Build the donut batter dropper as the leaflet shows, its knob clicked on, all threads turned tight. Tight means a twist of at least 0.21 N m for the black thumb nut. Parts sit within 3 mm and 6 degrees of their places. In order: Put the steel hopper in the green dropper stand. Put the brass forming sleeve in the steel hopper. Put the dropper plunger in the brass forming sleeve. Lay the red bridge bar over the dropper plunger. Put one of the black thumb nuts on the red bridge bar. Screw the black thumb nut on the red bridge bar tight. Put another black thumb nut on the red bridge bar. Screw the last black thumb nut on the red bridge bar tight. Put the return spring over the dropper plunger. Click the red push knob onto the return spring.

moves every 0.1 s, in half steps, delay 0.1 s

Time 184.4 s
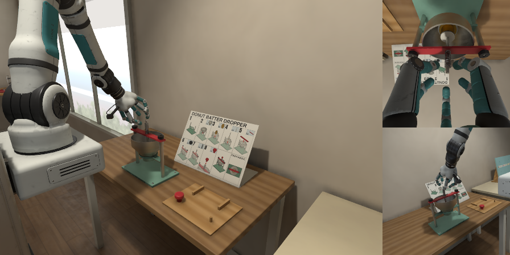C519 R441577514546579541507450586056t500464647i534489646m522529647r479529646l466489647e406451421

R550518433505542522500
R564542422509562533500
R571556417511576541500
R571562417511582543500
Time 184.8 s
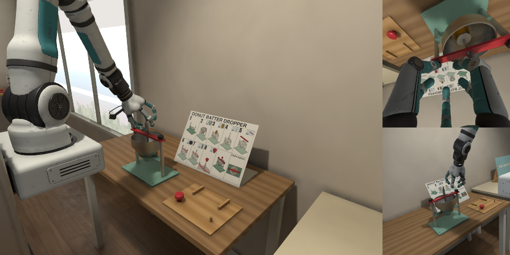C519 R453585498542587527553452570056t500464647i534489646m521529647r479529646l466489647e410451419

R568566418510586540500
R568568419510590538500
R567570421509592536500
R567572421506592534500
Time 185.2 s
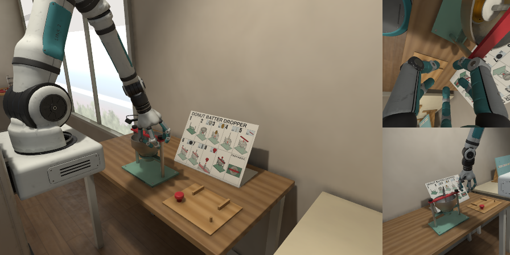C519 R468601480527596511595472514056t500464647i534489646m521529647r479529646l466489647e422455426

R566574423504592533500
R565576425503592530500
R557578432500582527500
R546576440499568521500
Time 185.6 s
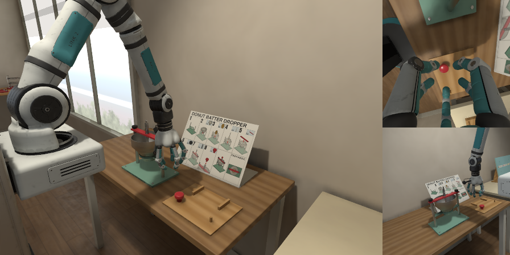C519 R482620462504600501583497445056t500464647i534489646m521529647r479529646l466489647e442465431

R532566456500546513500
R520554472500526504500
R510536485500512500500
R503520495
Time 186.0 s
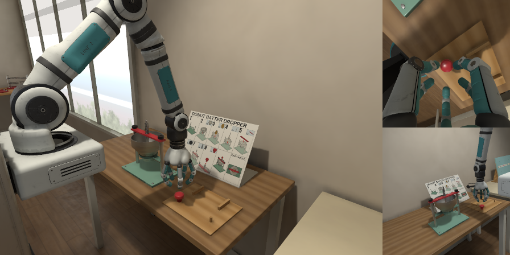C519 R486631457500600500572500430056t500464647i534489646m521529647r479529646l466489647e454474433

R501508498500500500500
hold
hold
hold
R496518498
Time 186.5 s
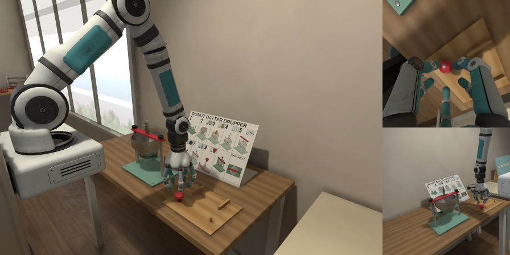C519 R486632457500600500572500430056t500464647i534489646m521529647r479529646l466489647e455475433

R496536498
R499544497
R501540498
R499534497
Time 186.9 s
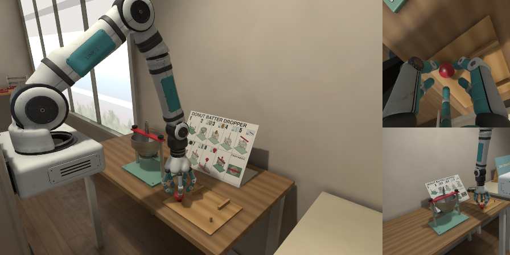C519 R486640457500600500572500430056t500464647i534489646m521529647r479529646l466489647e460482437

R499526497
hold
R499502497
hold
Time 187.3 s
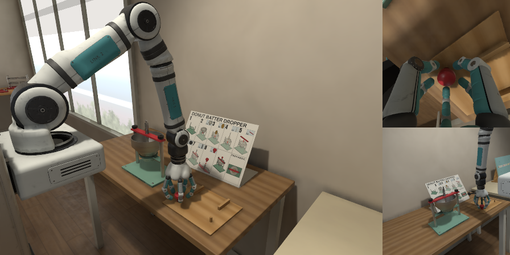C519 R486644457500600500572500430056t500464647i534489646m521529647r479529646l466489647e461485438

hold
Rt500502500i499500500m498498500r501499500l502500500
Rt500505500i496501500m496496500r503496500l505501500
Rt500505500
Rt500505500i496501500m497496500r503496500l505502500
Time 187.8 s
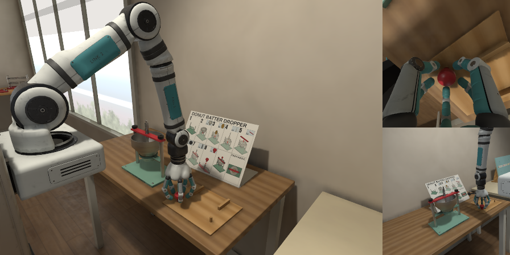C519 R486644457500600500572500430048t500469647i531490646m519526647r481526646l469490647e461485438

Rt500505500i496501500m497495500r503496500l505502500
Rt500505500i496501500m497495500r503496500l505502500
Rt500505500i496502500m497495500r503496500l505502500
Rt500505500i496502500m496495500r503496500l505502500
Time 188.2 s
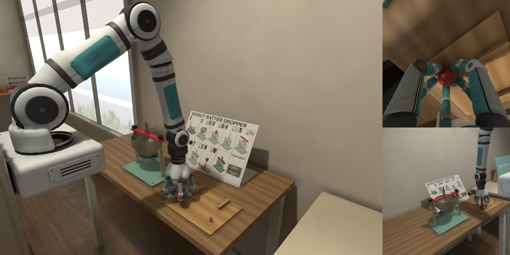C519 R486644457500600500572500430037t500474647i527491646m516521647r484522647l475492647e461485438

Rt500501500i496502500m499499499r503496500l505502500
Rt500500499i496501500r501500500l501500499
Rt500503499i499500500m497497498r501499499l503501499
Rt500517492i481506490m486481488r512483489l521507488
Rt500529483i465511475m476467473r522469474l537512473
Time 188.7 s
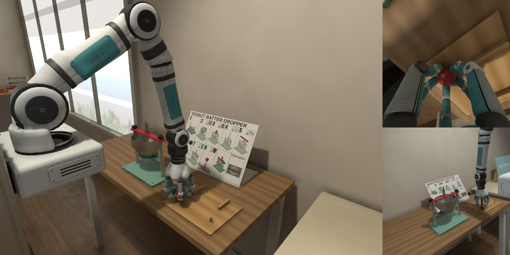C519 R486644457500600500572500430033t500476647i524493646m515520647r486520646l477493647e461484438

Rt500536474i457514461m471460459r527462460l546514459
R500496500m472461459r527463461l545514460
R500478500i458513463l544514460
R499460497m472462460
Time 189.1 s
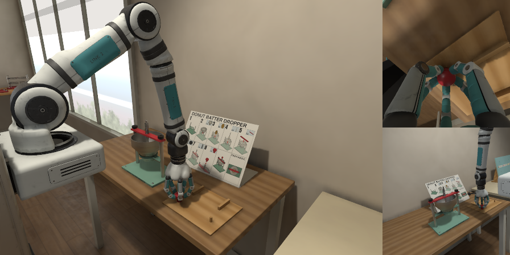C519 R486643457500600500572500430030t500477646i522493645m514519646r486519646l478493646e460483438

R499458497
R499466497
R498480499
R500492500
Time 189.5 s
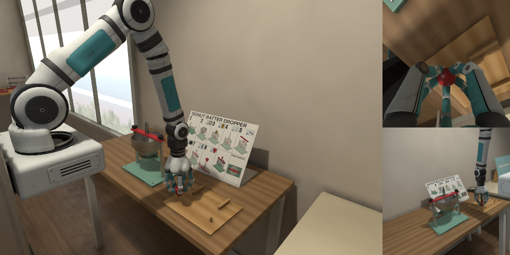C519 R486636457500600500572500430031t500477646i522493645m514519646r486519646l478493646e457478435

hold
hold
R496466503500498500500
R491430509500496500500
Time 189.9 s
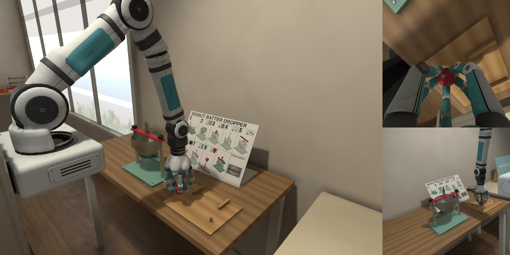C519 R486633458500600500572500431031t500477646i522493645m514519646r486519646l478493646e455476434

R480404524500492500500
R472398540500486500500
R462400555500482500500
R458406564500480500500
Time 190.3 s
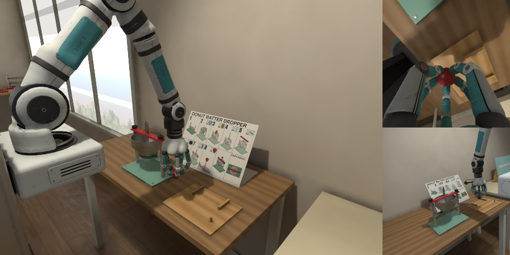C519 R480612466501600500578500438031t500477646i522493645m514519646r486519646l478493646e440463429

R455410570499478502500
R452416572501476503500
R450420576502476501500
R449424578502476501500
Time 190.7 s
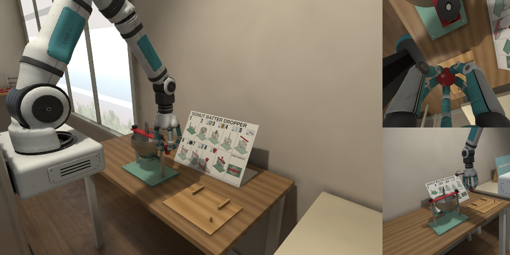C519 R470593482501600500588500453030t500477646i522493645m514519646r486519646l478493646e427457426

R447428579501476503500
R446430580499478502500
R446430580500478500500
R445434582502478501500i459514462r526463461
